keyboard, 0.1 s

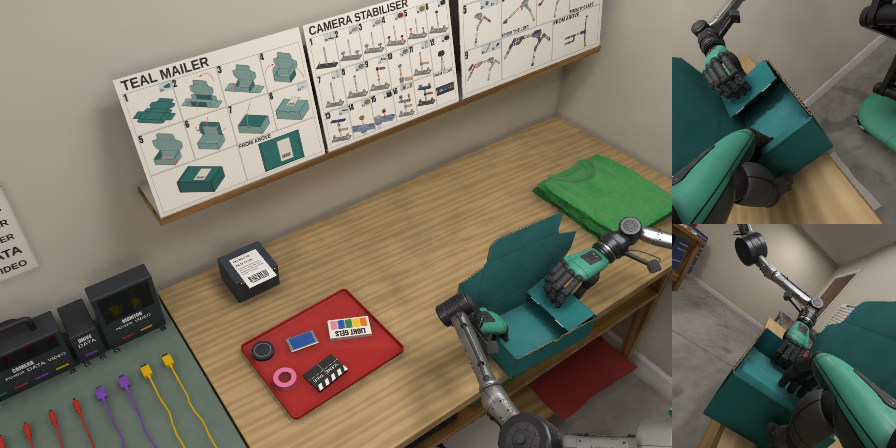R 524 1116 975, -38 90 -22, -79 -44 -43, 46, tips 15 16 124, 21 77 125, 4 77 125, -13 78 122, -28 79 110. L 323 1162 867, 0 100 1, -88 0 -48, 6, tips 16 -48 122, 21 -69 124, 4 -69 124, -13 -68 121, -27 -72 109. Base. Camera 2019, -1 66 75, 100 2 0

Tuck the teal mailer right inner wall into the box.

R> f4 i2 l4 x2 L> x6
